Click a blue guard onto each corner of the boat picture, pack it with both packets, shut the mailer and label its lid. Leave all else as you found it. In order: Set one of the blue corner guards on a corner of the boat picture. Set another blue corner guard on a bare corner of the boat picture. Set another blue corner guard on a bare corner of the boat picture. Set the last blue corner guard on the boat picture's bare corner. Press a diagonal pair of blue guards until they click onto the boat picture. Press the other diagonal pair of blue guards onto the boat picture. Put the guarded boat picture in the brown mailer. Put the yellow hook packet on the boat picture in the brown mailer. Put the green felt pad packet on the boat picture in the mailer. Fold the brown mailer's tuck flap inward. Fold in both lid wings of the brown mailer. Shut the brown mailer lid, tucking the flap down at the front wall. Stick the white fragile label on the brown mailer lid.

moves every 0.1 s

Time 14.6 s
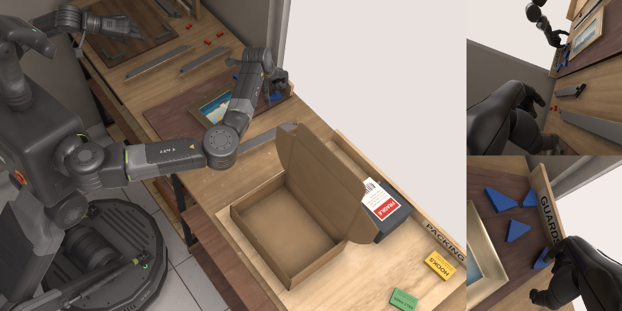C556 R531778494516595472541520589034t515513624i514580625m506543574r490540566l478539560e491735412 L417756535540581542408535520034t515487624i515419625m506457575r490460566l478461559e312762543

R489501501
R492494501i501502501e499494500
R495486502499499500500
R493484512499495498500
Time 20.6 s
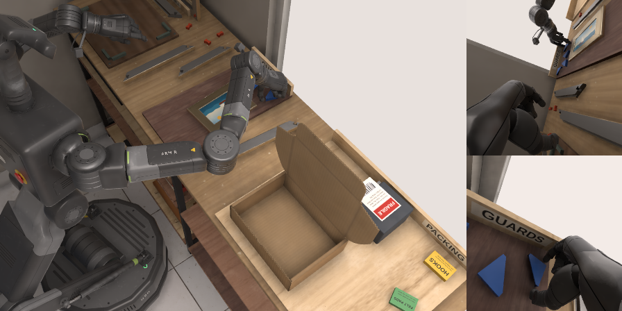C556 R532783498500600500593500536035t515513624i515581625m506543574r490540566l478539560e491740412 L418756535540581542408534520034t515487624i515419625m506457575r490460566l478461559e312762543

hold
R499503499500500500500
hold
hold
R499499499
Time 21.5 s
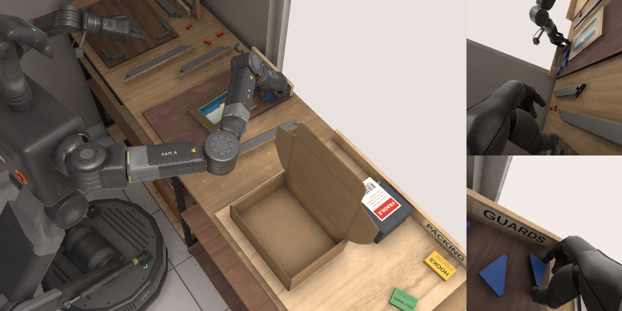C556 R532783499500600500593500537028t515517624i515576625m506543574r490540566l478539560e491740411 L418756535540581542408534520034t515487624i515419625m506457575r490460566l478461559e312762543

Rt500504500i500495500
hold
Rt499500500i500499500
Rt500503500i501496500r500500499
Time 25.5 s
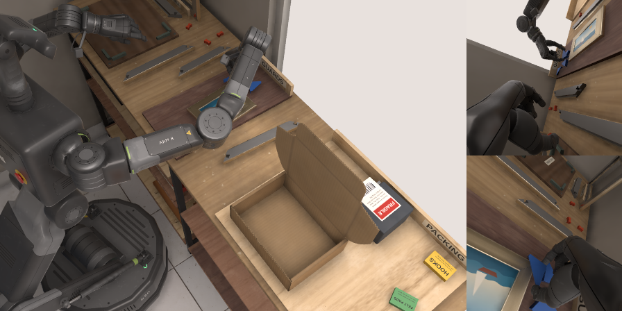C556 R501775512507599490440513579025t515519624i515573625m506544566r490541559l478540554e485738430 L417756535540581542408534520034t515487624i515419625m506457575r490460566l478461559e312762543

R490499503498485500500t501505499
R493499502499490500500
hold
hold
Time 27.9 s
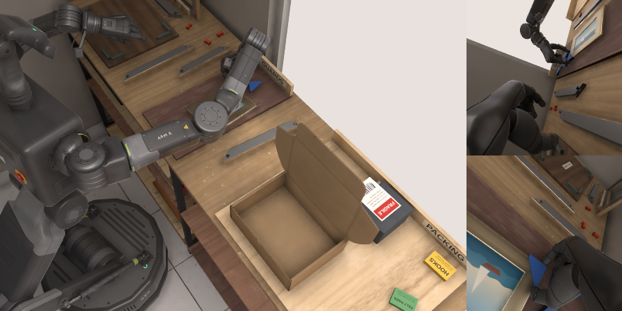C556 R499781512508599486431516571029t515516624i515576625m506544566r490541559l478540554e483739435 L417756535540581542408535520034t515487624i515419625m506457575r490460566l478461559e312762543

R499497499m500499505r500498503
R500491499m500500506r500498503
R500484500t500498500i501503500m500500505r500499503l500500502
R501479503503501498500t500497500i501504500
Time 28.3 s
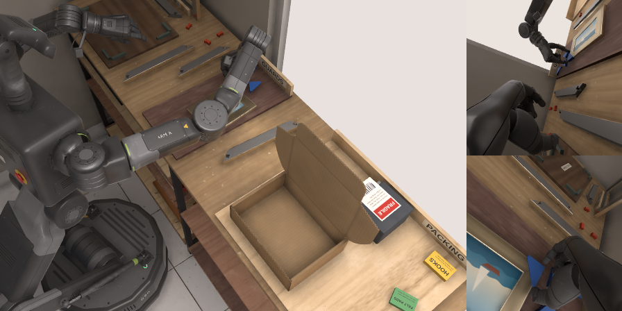C556 R499778512508599486431516571030t515516624i515578625m506544573r490539563l478540556e482737436 L417756535540581542408535520034t515487624i515419625m506457575r490460566l478461559e312762543

R503479507506502495500i500503500r500500502l500500502
R507485512510504491500r500500502
R510493516513505489500r500501502l501499502
R511498518514505488500
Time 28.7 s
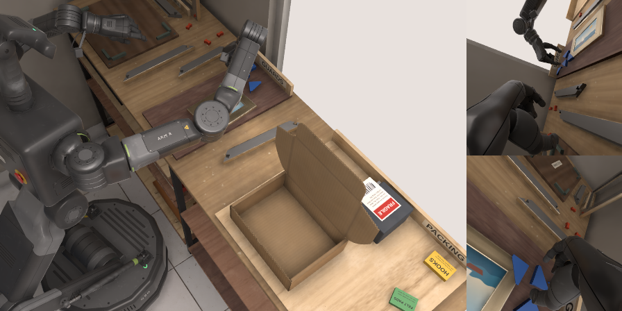C556 R502772518518598498436514576034t515513624i515581625m506544574r490540565l478540558e484736433 L417756535540581542408535520034t515487624i515419625m506457575r490460566l478461559e312762543

R511500518514505487500
R510500518514505488500
R510499518514505488500e504506490
R509500518514505488500e503505491
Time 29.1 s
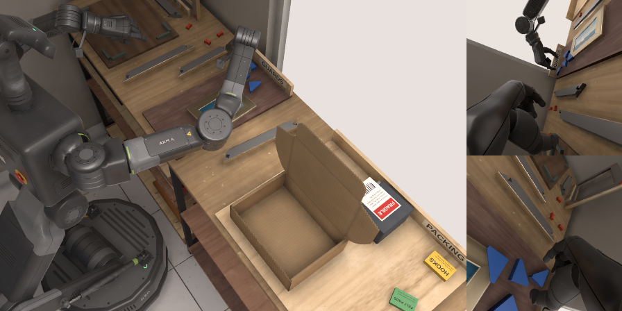C556 R508772526535593514444508582034t515513624i515581625m506544574r490540566l479539559e486739429 L417756535540581542408535520034t515487624i515419625m506457575r490460566l478461559e312762543

R509500518514504488500
R510500518514504488500
R509500517513504489500
R506500510509503492500
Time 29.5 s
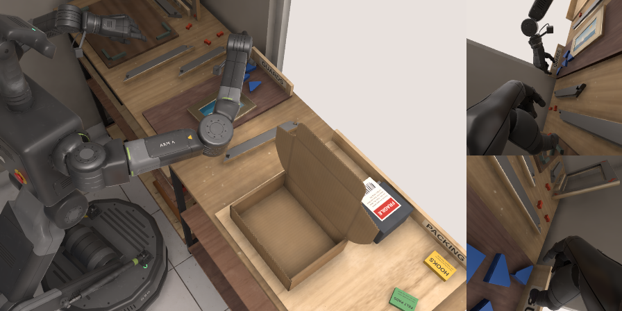C556 R512772535551581528450501586034t515513624i515581625m506544574r490540566l479539559e486742426 L417756535540581542408535520034t515487624i515419625m506457575r490460566l478461559e312762543

R502499503
hold
hold
hold
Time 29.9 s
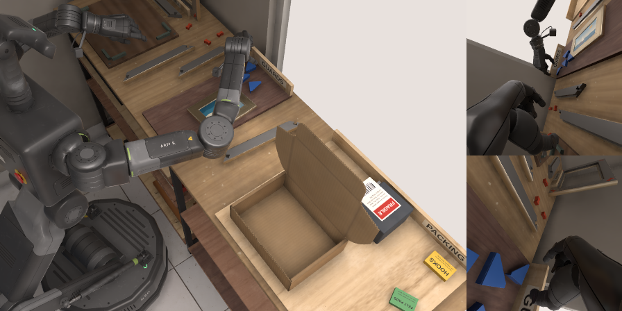C556 R513772536554579531451500587034t515513624i515581625m506544574r490540566l479539559e487743426 L417756535540581542408535520034t515487624i515419625m506457575r490460566l478461559e312762543

R502512501
R505524502500499500500
R504526501
R502518500
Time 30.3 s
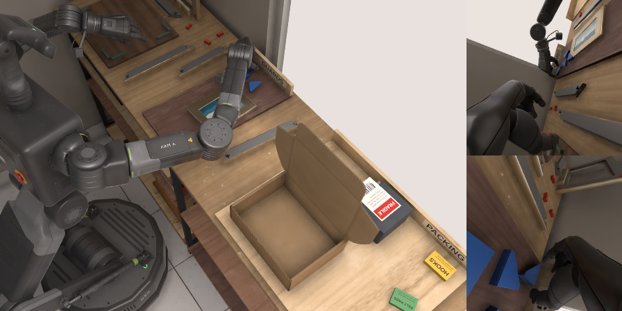C556 R515781537553579531450500587034t515513624i515581625m506544574r490540566l479539559e486747427 L418756536540581542408534520034t515487624i515419625m506457575r490460566l478461559e312762543

R500509499500500500500
R499503499
hold
Rt500503500i500497500
Rt500505500i500495500
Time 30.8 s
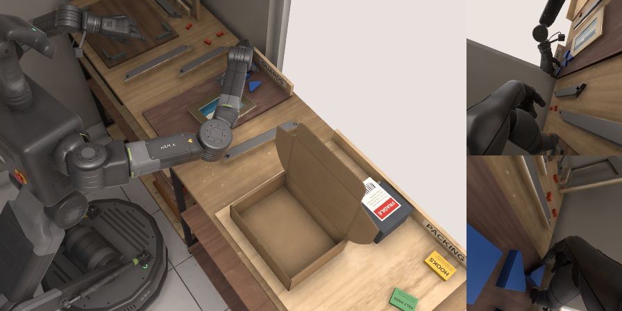C556 R515783537553579531450500587034t515514624i515580625m506544574r490540566l479539559e485748427 L417756535540581542408535520034t515487624i515419625m506457575r490460566l478461559e312762543

Ri500495500
Rt500504500i500495500
Rt500504500i500495500
Ri500495500
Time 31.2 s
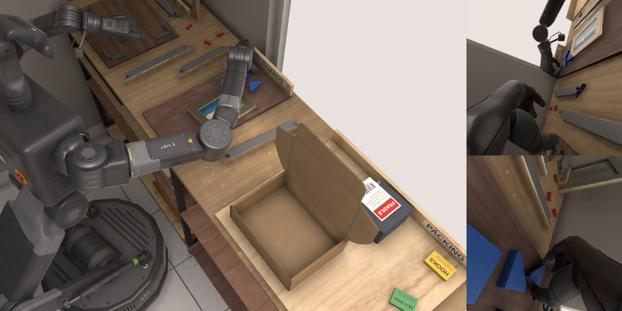C556 R515783537553579531450500587026t515518624i515574626m506544574r490540566l479539559e485748427 L417756535540581542408535520034t515487624i515419625m506457575r490460566l478461559e312762543

Rt499500500i500499500
Rt500504499i501495499m500500499r500500499l500500499
R500497499t500505499i501494499m500500497r500500497l500500497
R499488499t501506499i501493499
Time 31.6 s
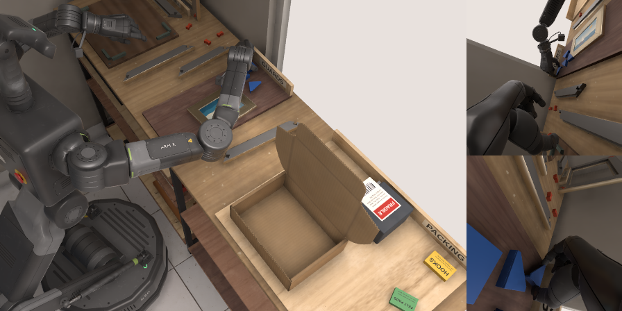C556 R515782537553579531450500587025t515519624i515573625m506544573r490540565l479539558e485748427 L417756535540581542408535520034t515487624i515419625m506457575r490460566l478461559e312762543

R498478495i500494499m500500497r500500497
R498477479502498501500m500500497r500500497l500501498
R500484460503497502500m500500497l500501498e515497458
R503492446503496503500m500500497r500501497l500501498
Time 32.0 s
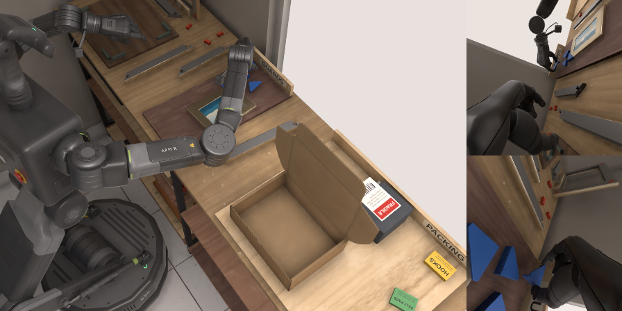C556 R514775529552579534448497586024t516519624i515573625m506544569r490540561l478540555e489746418 L417756536540581542408535520034t515487624i515419625m506457575r490460566l478461559e312762543

R503497442504496503500
R503500440504496503500
R503500440504496504500
R503500440504495504500
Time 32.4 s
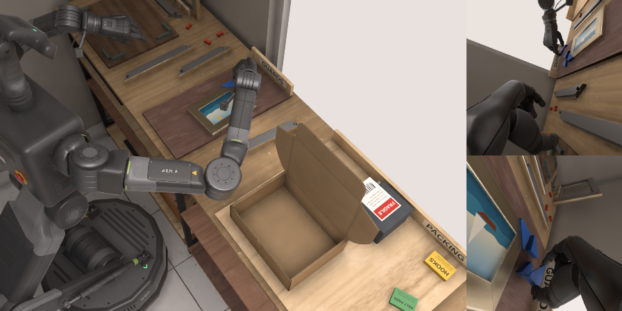C556 R516775505546579541444490582024t516519624i515573625m506544567r490541559l478541554e492748393 L418756535540581542408535520034t515487624i515419625m506457575r490460566l478461559e312762543

R503500445504495503500
R502500464
R500499486
hold
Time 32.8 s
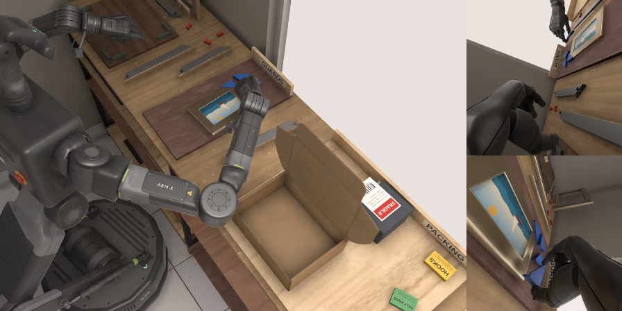C556 R517775490542578546441486579024t516519624i515573625m506544567r490541559l478541554e490748378 L418756535540581542408534520034t515487624i515419625m506457575r490460566l478461559e312762543

hold
hold
R498506500499500502500
R497513501498499503500
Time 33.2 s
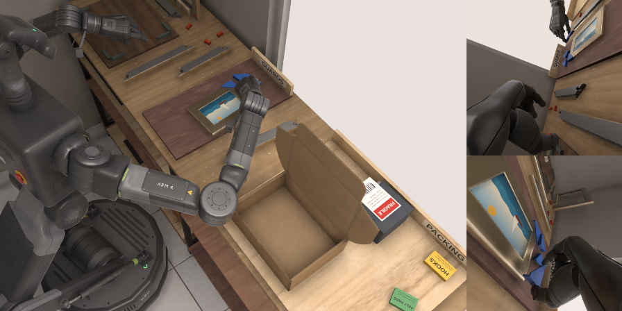C556 R516776491542579545441486579024t516519624i515573625m506544567r490541559l478541554e490748378 L418756535540581542408534520034t515487624i515419625m506457575r490460566l478461559e312762543

R497515501
R497511500
R496506500
R495502500t500504500i501496500
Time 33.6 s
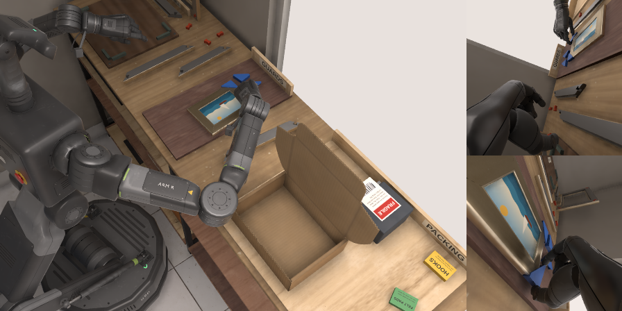C556 R515781491540580544440486579024t516519624i515573625m506544567r490541559l478541554e490750379 L418756535540581542408534520034t515487624i515419625m506457575r490460566l478461559e312762543

Rt500501500i500499500
Rt500499500i500501500
Ri500501500
Rt501498500i500502500
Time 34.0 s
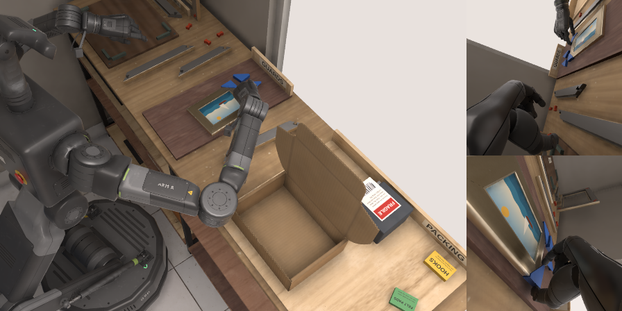C556 R515781491540580544440486579027t515517624i515574626m506544567r490541559l478541554e490750379 L418756535540581542408534520034t515487624i515419625m506457575r490460566l478461559e312762543

Rt501498500i500502500
hold
Ri500503500m500500503r500500502l500500502
R499497500t499500500i500502500m500500505
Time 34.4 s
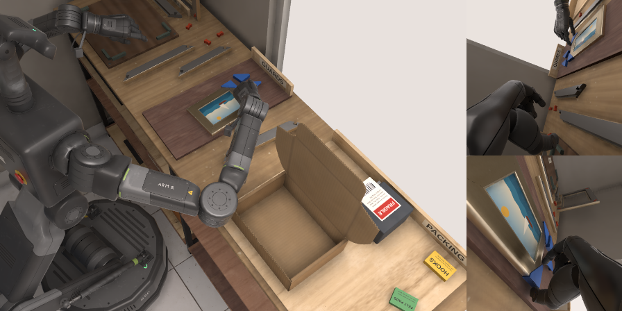C556 R515781491540580544440486579029t516516624i515576626m506544567r490541560l478541554e490750379 L418756535540581542408534520034t515487624i515419625m506457575r490460566l478461559e312762543

R499490500m500500506l500500503
R498483501t499498500i500503500r500500502e502492502
R493478512499497499500t500497500i500503500e504491512
R486478524498494497500m500500501r500500502l500500501
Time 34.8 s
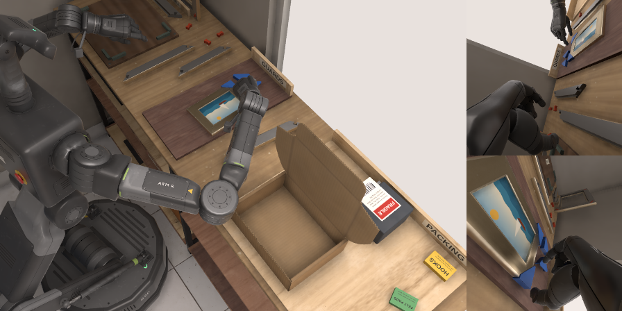C556 R514776493539580545439486578032t515514624i515579626m506543573r490541562l478541557e490747380 L418756535540581542408534520034t515487624i515419625m506457575r490460566l478461559e312762543

R479485538497491495500m500500501r499500502
R476493546496489493500
R474497550496488493500r500500502l500499501
R475498547496489493500
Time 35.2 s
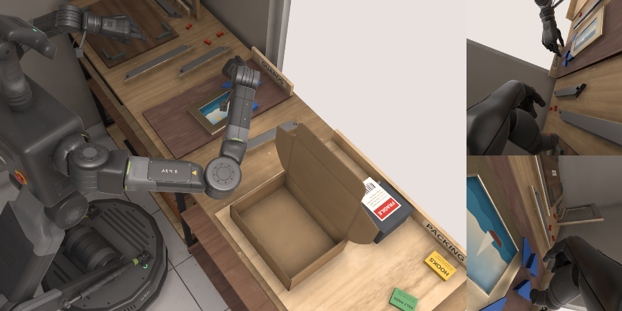C556 R505772511539580546428496569034t515513624i515580626m506543574r490541564l478540558e492747399 L418756535540581542408534520034t515487624i515419625m506457575r490460566l478461559e312762543

R484498529498493496500r500499501
R493498510r500499501l501499501
hold
hold
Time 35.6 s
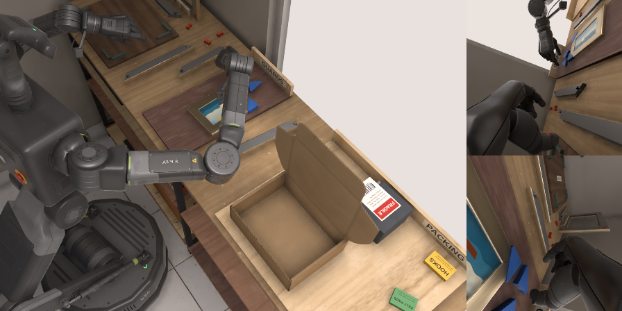C556 R501772518539579547423500564034t515513624i515580626m506543574r490540566l479539559e491747407 L417756535540581542408535520034t515487624i515419625m506457575r490460566l478461559e312762543

hold
R503513501500500499500
R505525502e498508501
R504527502
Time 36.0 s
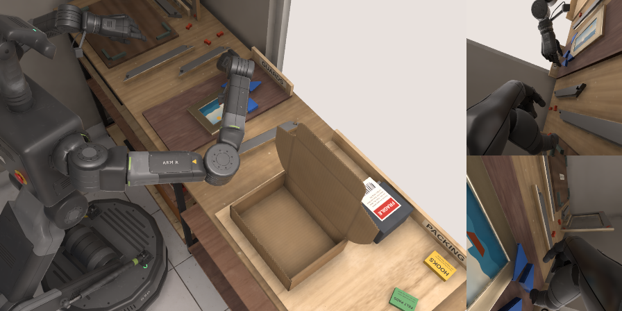C556 R502777519540579547423500564034t515513624i515580626m506543574r490540566l479539560e491749408 L417756535540581542408534520034t515487624i515419625m506457575r490460566l478461559e312762543

R502519500501500500500
R500510499
hold
hold
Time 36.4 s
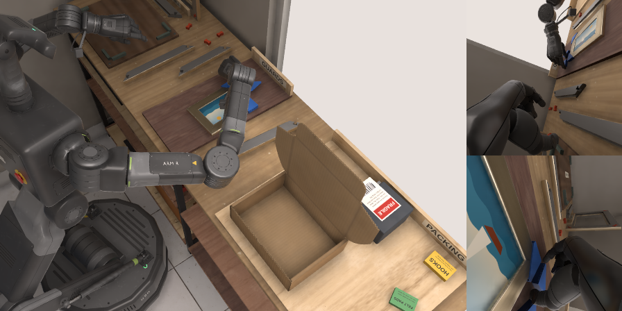C556 R503783519540579548423500564034t515513624i515580626m506543574r490540566l479539560e490751407 L417756535540581542408534520034t515487624i515419625m506457575r490460566l478461559e312762543

Rt500503500i500497500
Rt500505500i500495500
Ri500495500
Rt500504500i500495500
Rt500504500i500494500
